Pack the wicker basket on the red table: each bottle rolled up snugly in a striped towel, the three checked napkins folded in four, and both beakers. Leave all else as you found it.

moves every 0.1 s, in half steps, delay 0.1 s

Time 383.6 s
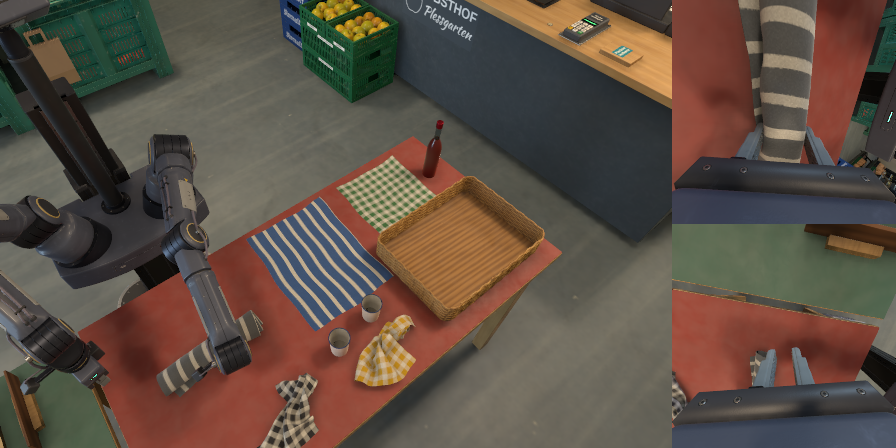C554 R359765332500600500420500560022e303668372 L417798368464581547450441564053e402734408

hold
L500498504
L500500504
hold
hold
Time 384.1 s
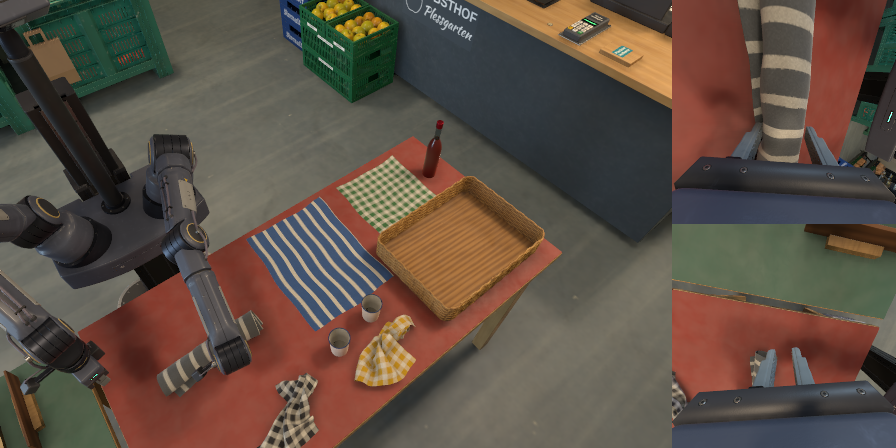C554 R359765332500600500420500560022e303668372 L417798368464581547450441564060e402734408

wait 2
L500498502
hold
L498496504500500502500e520506504
Re502502498 L500490502e529504511
L506486499498500500500e529506513
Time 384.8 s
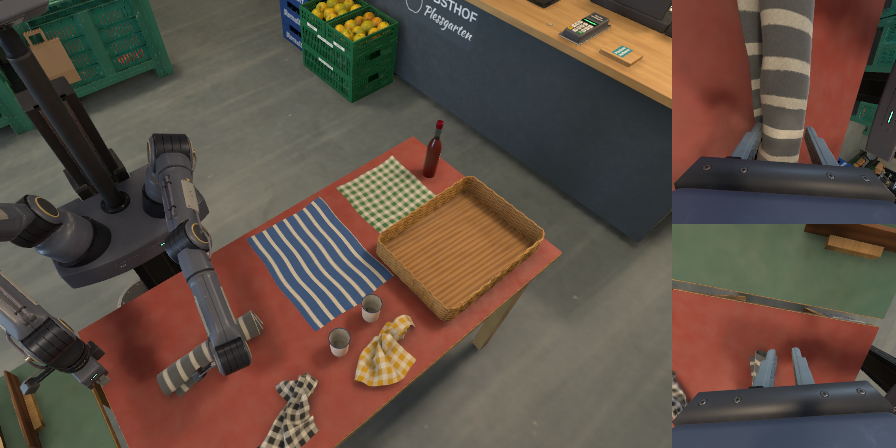C554 R359765332500600500420500560022e304667372 L417797367464580547451441564060e405734409

L506488501e517508508
Le508502505
hold
hold
hold
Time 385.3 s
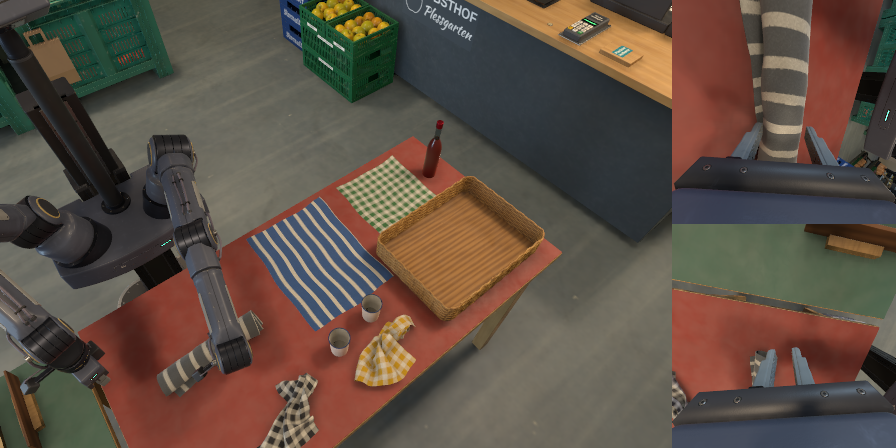C554 R359765332500600500420500560022e303668373 L418796367464581547451441564060e408734410

hold
hold
hold
L497498506
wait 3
L498500502494500495520
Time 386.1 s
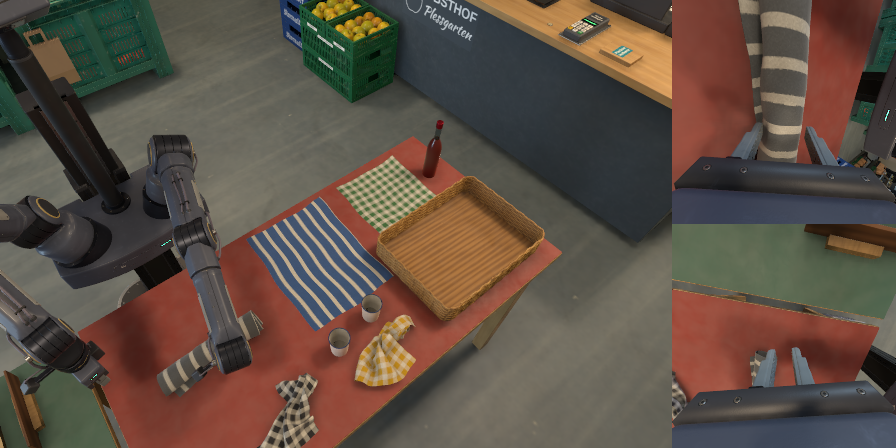C554 R359765332500600500420500560022e303668373 L418796367464581547451441564060e407733410

L498500504487498490500
L497498506479498486500e460390500
L499498506476500481500
L500498504472500477500e439408507
L500498504472500479500e437426509
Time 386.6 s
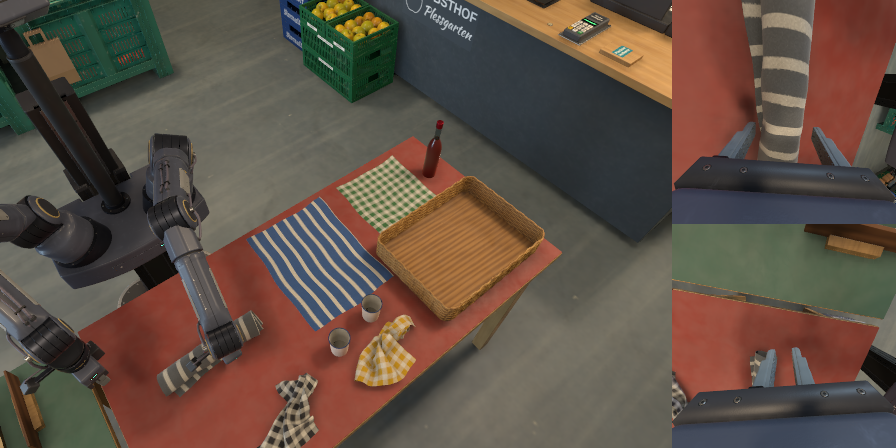C554 R359765332500600500420500560022e303668372 L418796367474591533444459572080e400711410

L500496504472500479500e436436511
L500498504472500479500e434446513
L498498504472500479500
L500496504474500477500e438464513
L500496504474500477500e436472513
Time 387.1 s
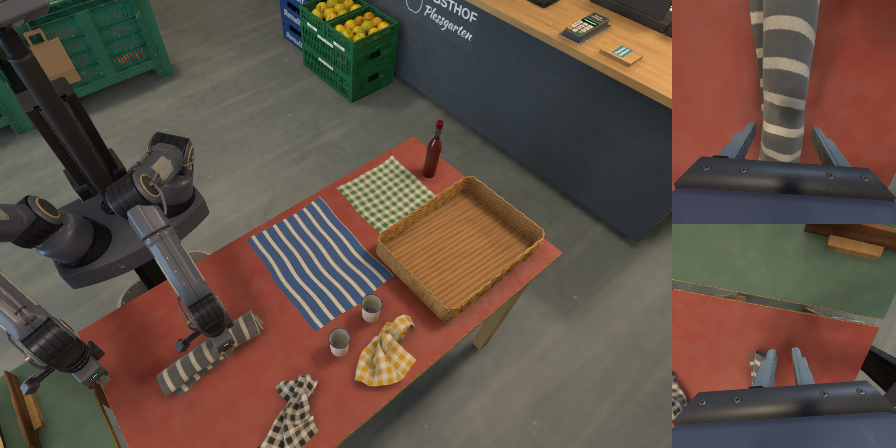C554 R359765332500600500420500560022e304668372 L417796368496600505439494579080e379692414

L500496504472500479500
L500494502472500479500
L500494502474500479500
L500494504480500484500
L500496504485500488500
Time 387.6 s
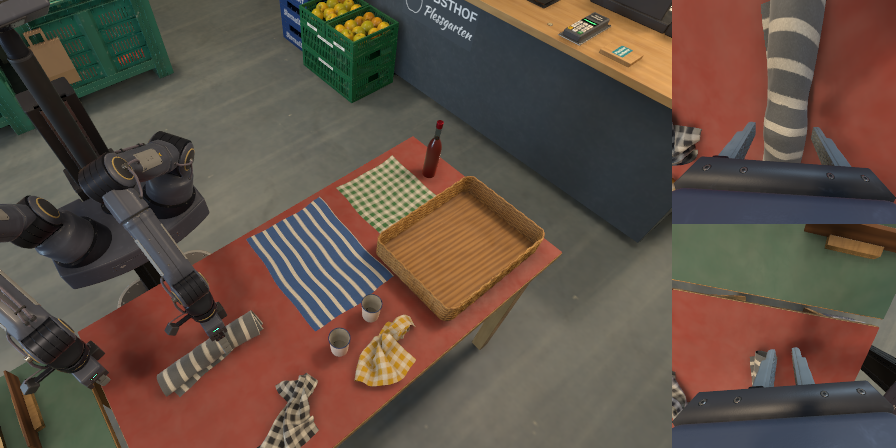C554 R359765332500600500420500560022e304668372 L417795368515597481440524577080e369684420

hold
hold
L500498502
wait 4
L502500500
hold
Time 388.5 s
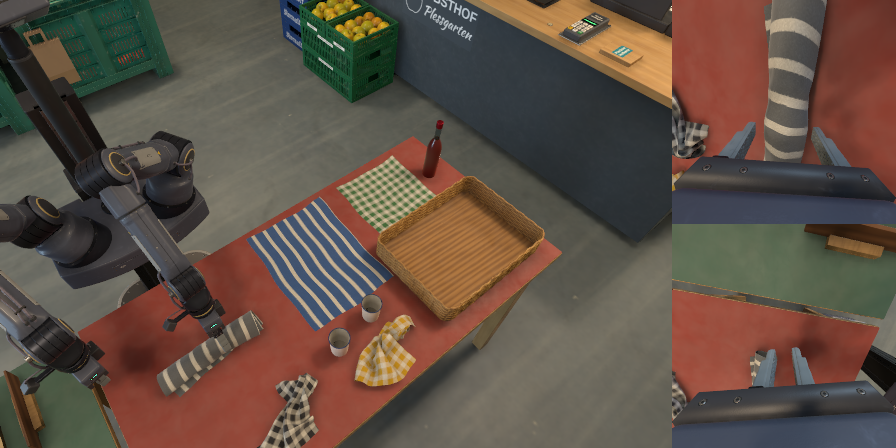C554 R359765332500600500420500560022e304668372 L417795368517596479441528576080e368683420

hold
hold
L502502500500500502503
L504510500504500504500
L506518501
L506522499502500502500
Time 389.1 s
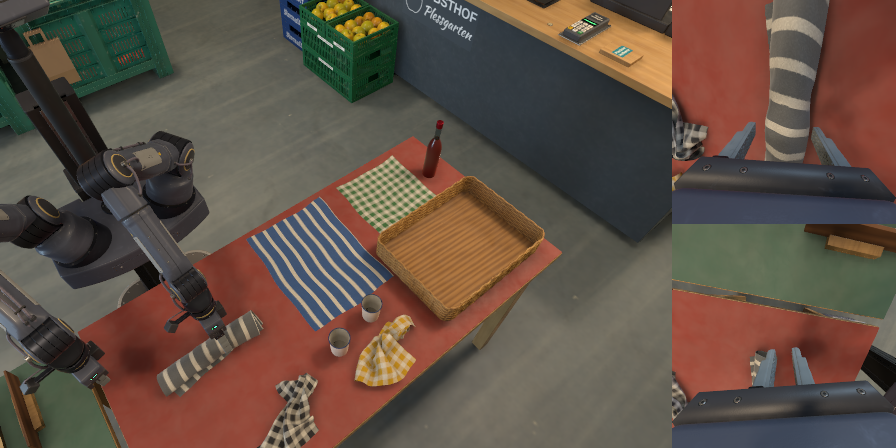C554 R359765332500600500420500560022e304668372 L418797368516597480440525576083e370685419

L502518498
L502512500
L502504500
hold
hold
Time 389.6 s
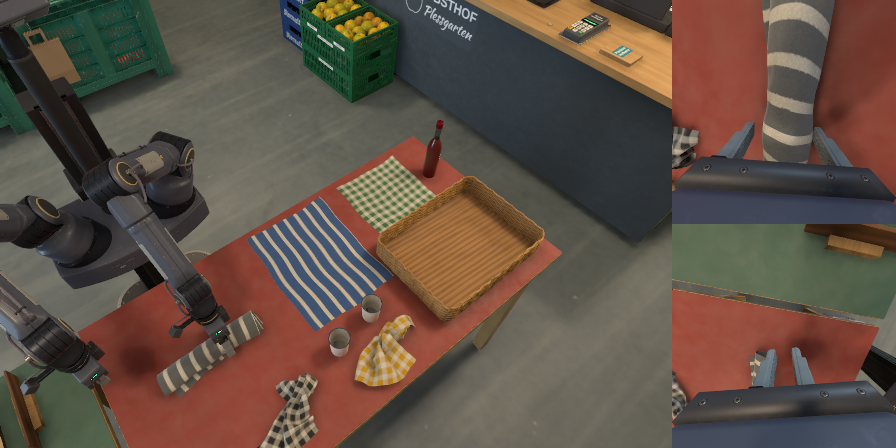C554 R359765332500600500420500560022e304668372 L419800367515597481440525576083e371687417

L500498502500500500460
L500498502500500500460
L500498502500500500460
hold
L500500502500500500460
L500500504500500500460
L502498502498500500490
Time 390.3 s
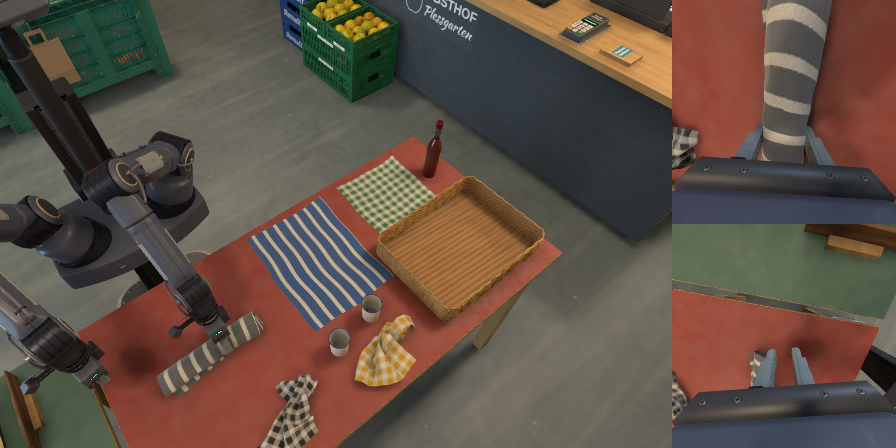C554 R359765332500600500420500560022e304668372 L418800367515597481440524576053e371687417

L502498502498500500490
L500498502500500500490
hold
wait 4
L500494502
L500490502502500502500
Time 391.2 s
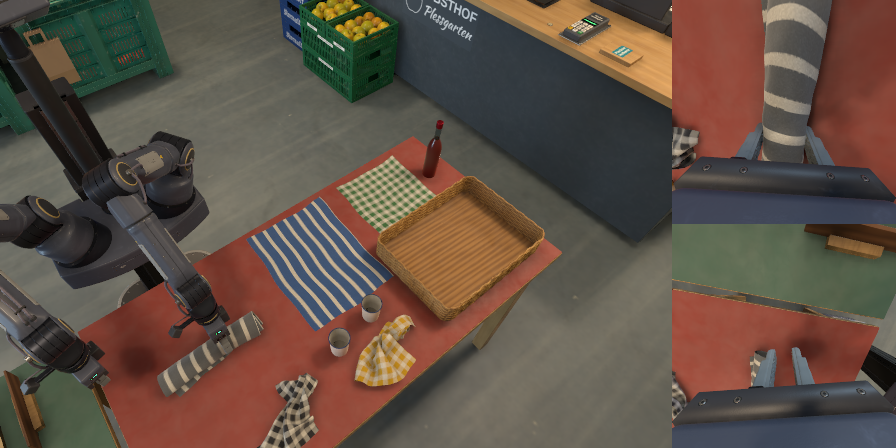C554 R359765332500600500420500560022e304668372 L418800367515597481440525576053e371687417

L502480502504500502500
L502470502504500502500
L502460504506502505500
L503448508507502507500
L505442509507500507500
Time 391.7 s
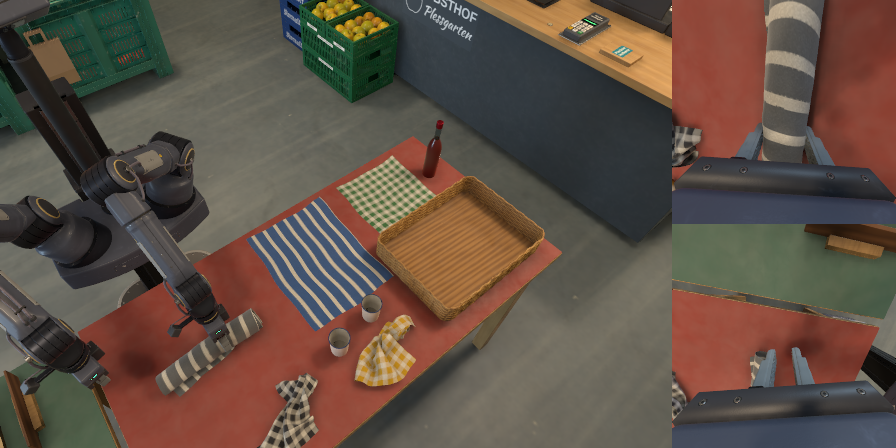C554 R359765332500600500420500560022e303668372 L419794367511598486440518578053e371684419

L509438511508500505500
L511432511508500505500e493488509
L513430513507500507500
L511430511507500507500
L513430513507500507500
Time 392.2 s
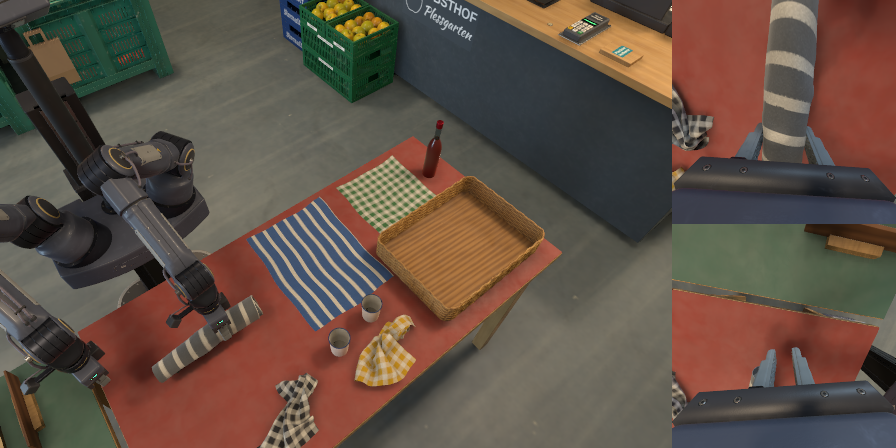C554 R359765332500600500420500560022e303668372 L421779370505600493439509579053e370681422

L511436513508500505500e506492505
L511446511506500505500e498502498
L505462509504500502500e500504496
L503476506502500502500
L502484504
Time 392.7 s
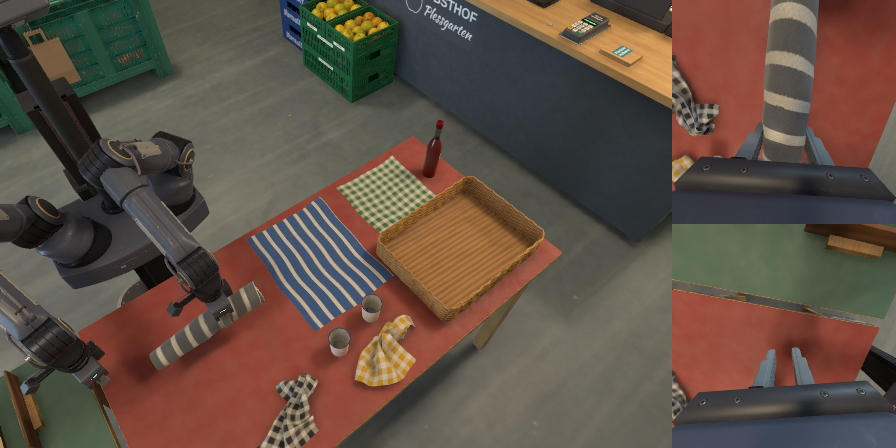C554 R359765332500600500420500560022e303668372 L424765372501600499439501579053e371679424

hold
L500494502500500500500
hold
hold
hold
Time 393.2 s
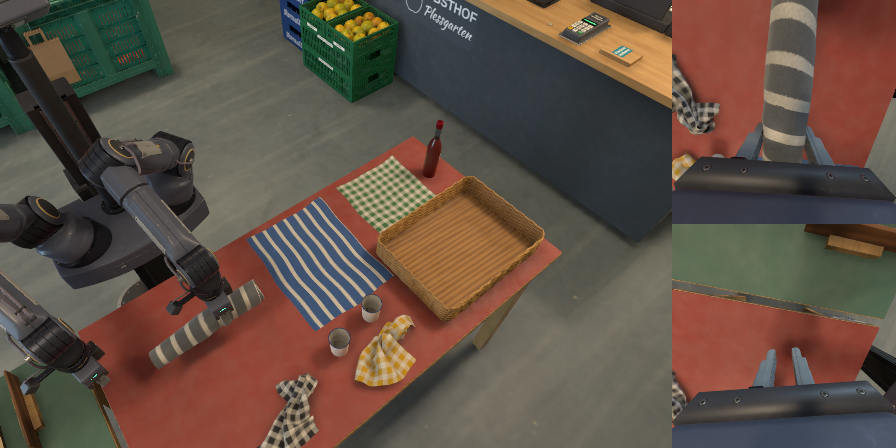C554 R359765332500600500420500560022e303668373 L424763372500600500439500579053e371678424

hold
hold
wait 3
B500505500
B501513500
B501516500
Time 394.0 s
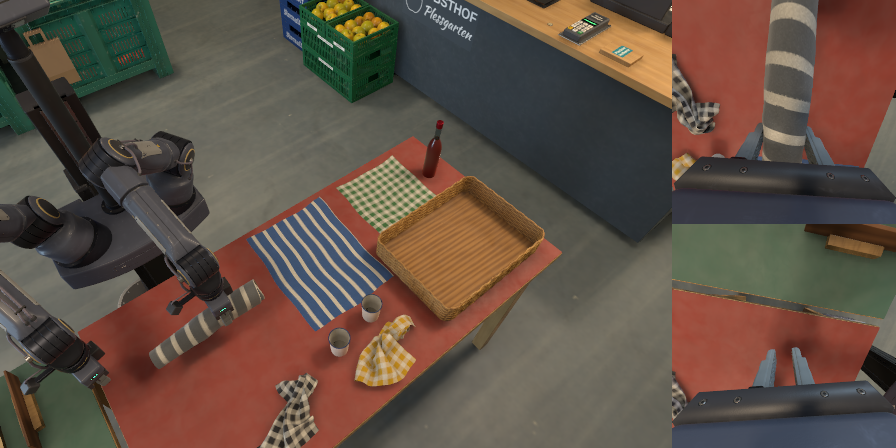C554 R360765333500600500420500560022e306668374 L425763373500600500439500579053e373678426

B501510500
L496496502
hold
B500501500
hold
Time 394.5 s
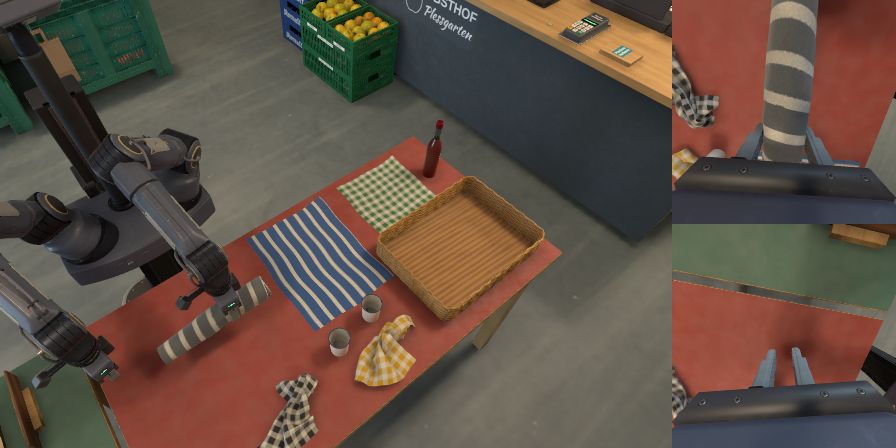C554 R363765335500600500420500560022e308668375 L428763375500600500439500579053e375678427

B500503500
B500504500
B501504500
B501504500
B500505500
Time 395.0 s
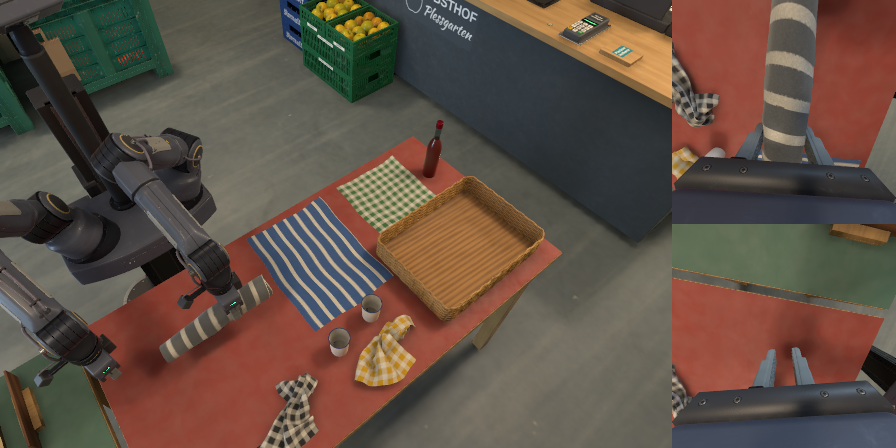C554 R365765336500600500420500560022e309668376 L430763376500600500439500579053e377678428

B500506500
B500506500
B501507500
B501507500
B501508500
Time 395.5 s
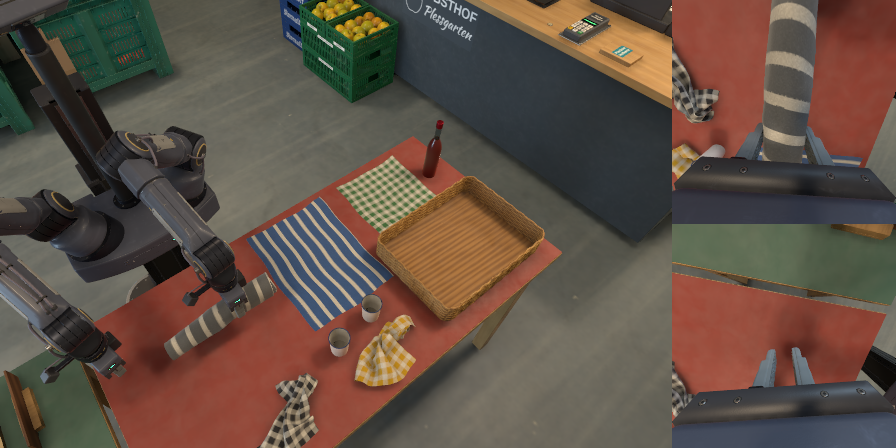C554 R368765338500600500420500560022e312668378 L433763378500600500439500579053e380678430

B500508500
B500508500
B501509500
B501509500
B501509500
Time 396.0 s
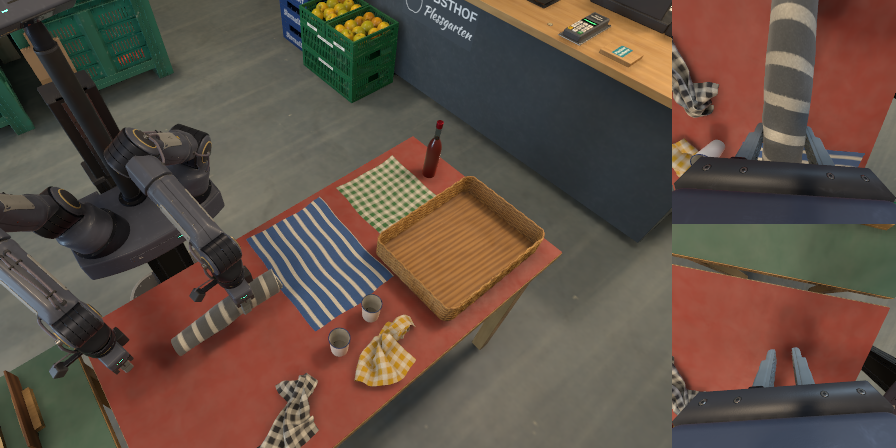C554 R371765340500600500420500560022e316668381 L436763381500600500439500579053e384678433

B501510500
B501510500
B501510500
B501511500
B500511500
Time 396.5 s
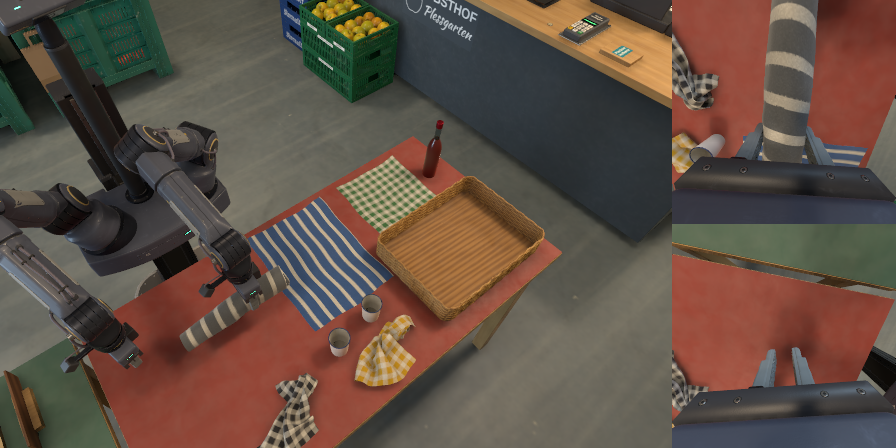C554 R376765343500600500420500560022e321668384 L441763384500600500439500579053e388678436

B500510500
B501510500
B501511500
B501511500
B501511500
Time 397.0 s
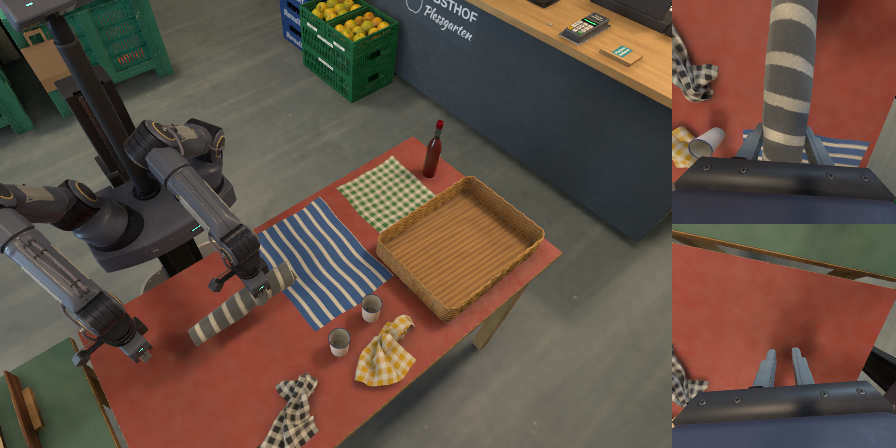C554 R381765347500600500420500560022e326668388 L446764387500600500439500579053e393678439

B501511500
B501511500
B501510500
B501510500
L500494502 B501510500
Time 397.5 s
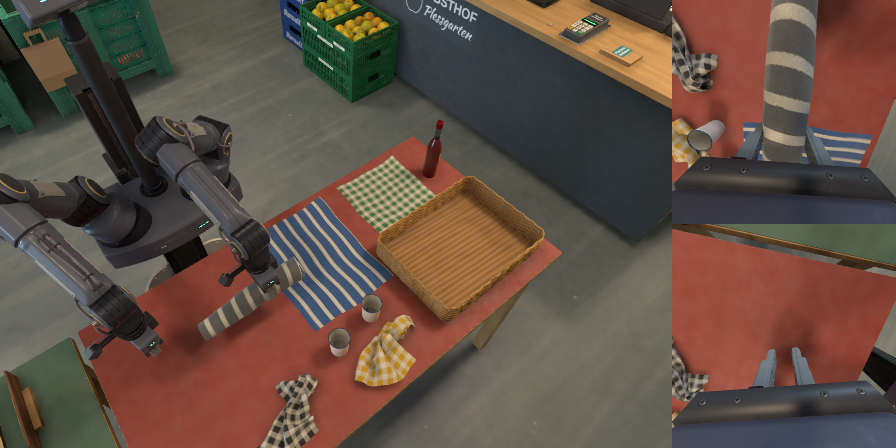C554 R386765350500600500420500560022e330668390 L450763390500600500439500579053e397678442

B500510500
B500510500
B501509499
B501509500
B501508500
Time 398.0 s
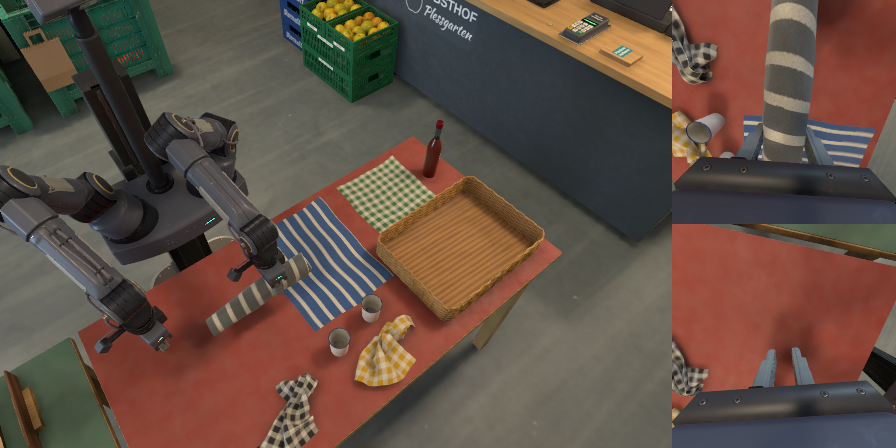C554 R390765353500600500420500560022e335668394 L455763393500600500439500579053e403678446

B501508500
B500508500
B500507500
B501507500
B501506500
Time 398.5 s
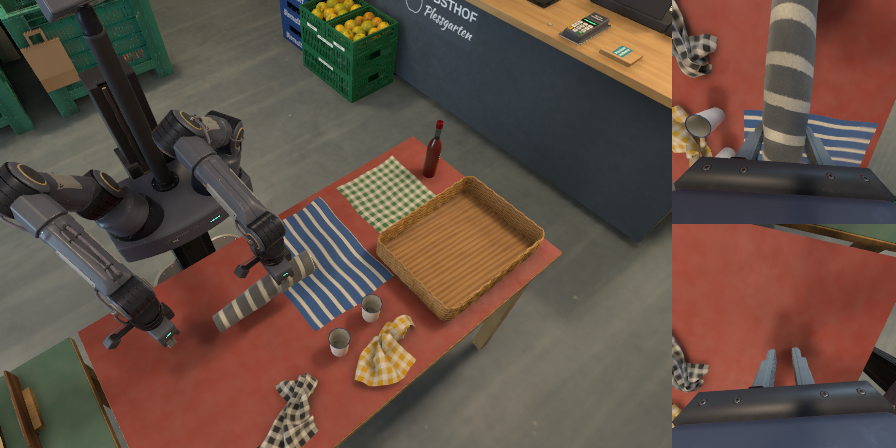C554 R394765356500600500420500560022e339668396 L459763396500600500439500579053e406678448

B500505500
B500505500
B500505500
B500504500
B501504500
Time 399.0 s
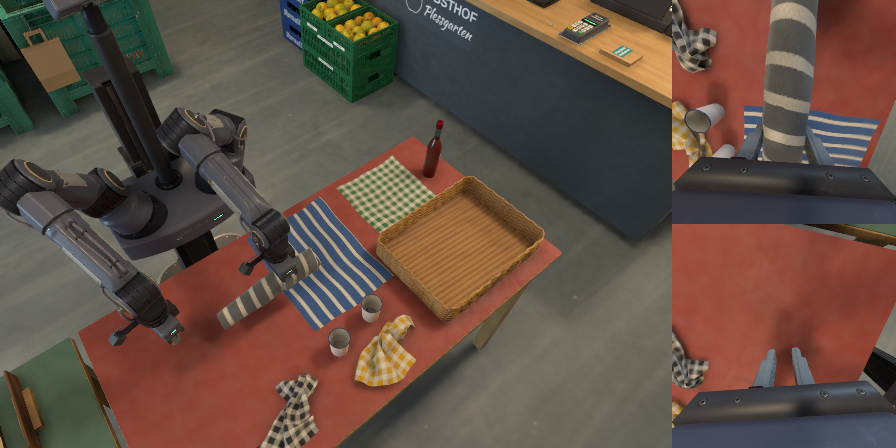C554 R396765357500600500420500560022e341668398 L461763397500600500439500579053e408678449

B501503500
B500502500
hold
B500501500
B500502500
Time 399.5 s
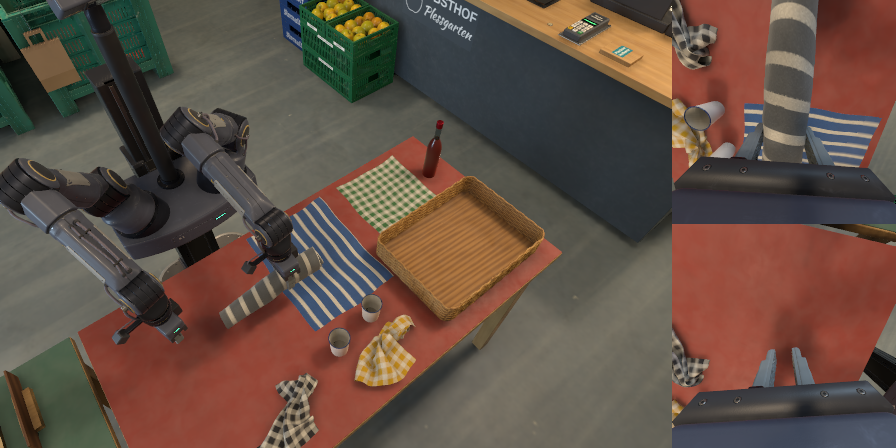C554 R397765358500600500420500560022e342668398 L462763398500600500439500579053e409678450

B501507500
B501514500
B501514500
hold
B500501500
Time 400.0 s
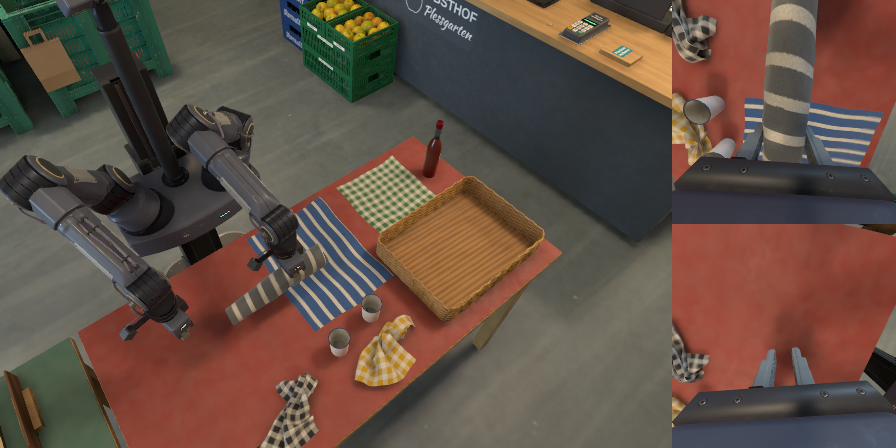C554 R401765361500600500420500560022e345668401 L467764401500600500439500579053e413678453

B500501499
hold
B500502500
B500503501
B500504500
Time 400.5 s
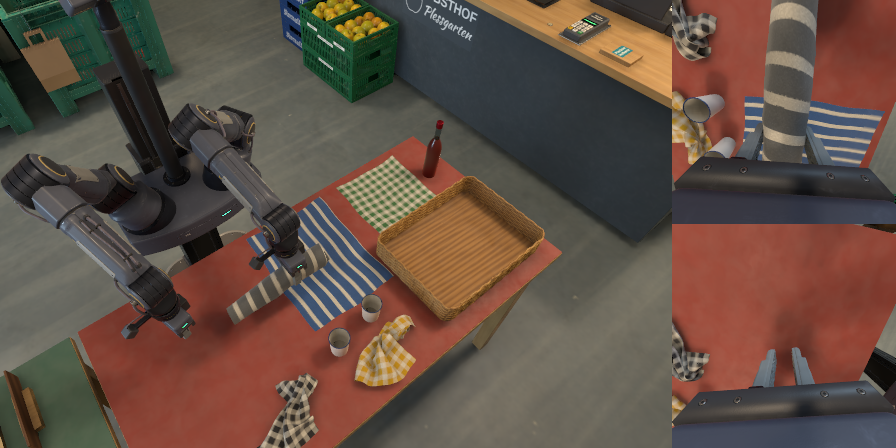C554 R402765361500600500420500560022e346668402 L467763401500600500439500579053e414678453

B501504500
B501505500
B500506500
B500506500
B501506500
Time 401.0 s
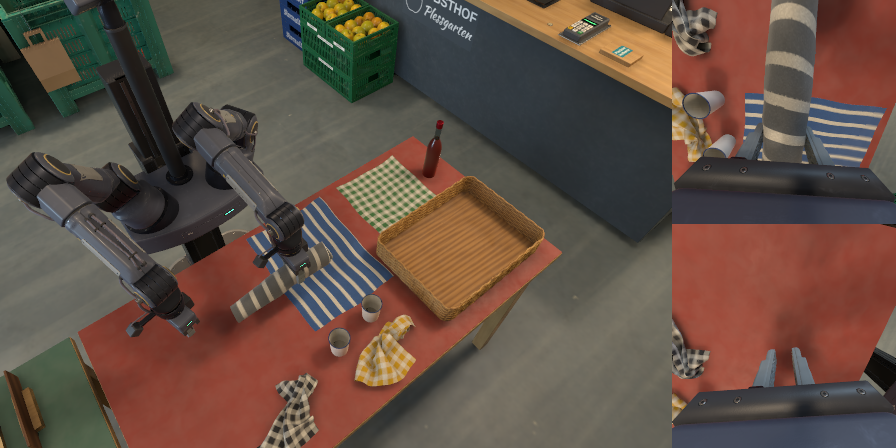C554 R404765363500600500420500560022e349668403 L469763403500600500439500579053e416678455

B501507500
B500507500
B500508500
B501508500
B501508500
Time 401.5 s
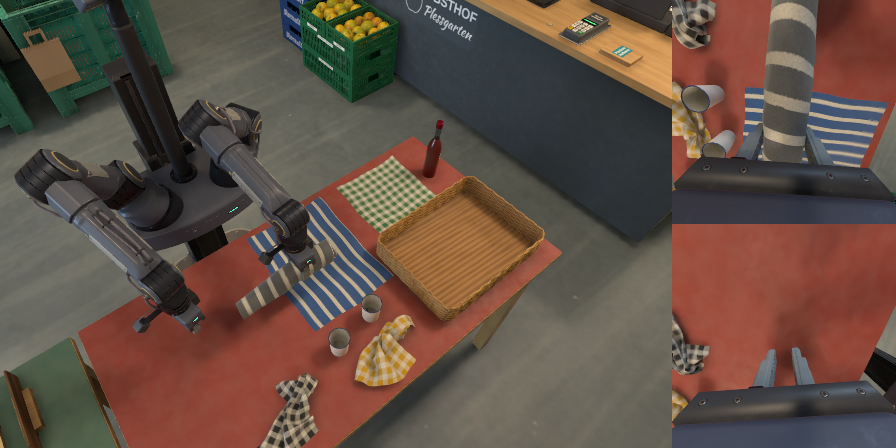C554 R407765365500600500420500560022e352668406 L472763405500600500439500579053e420678457

B501509500
B501510500
B501510500
B500510500
B500510500
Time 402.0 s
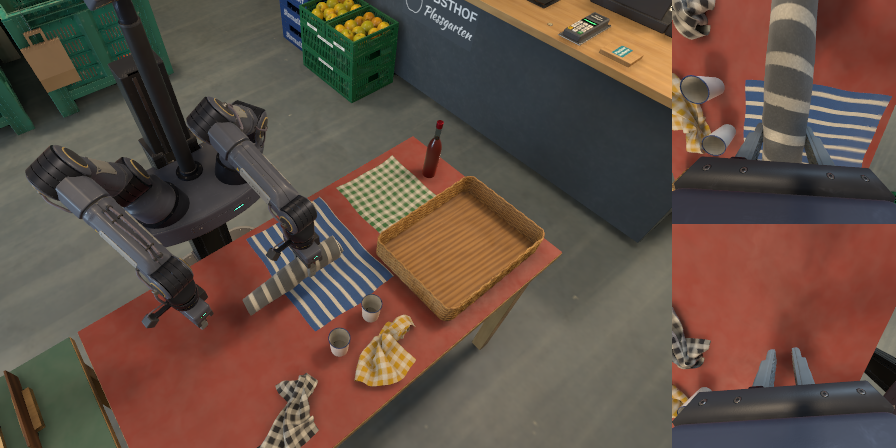C554 R412765368500600500420500560022e356668409 L477763408500600500439500579053e424678460

B501510500
B501510500
B501511500
B501511500
B501511500
